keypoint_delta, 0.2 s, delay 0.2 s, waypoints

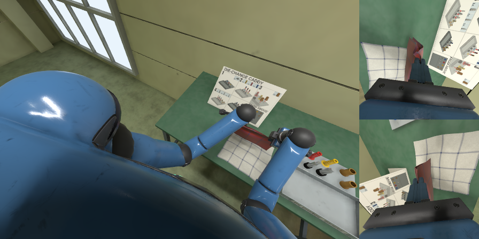R 486 626 272, 24 90 36, -50 43 -75, 3. L 319 626 383, 24 90 37, 50 -44 75, 3. Base. Camera 839, 0 84 54, 100 0 0

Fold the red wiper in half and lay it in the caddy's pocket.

R581499463492509486496503492 L581498463491509484495503490 B500500500
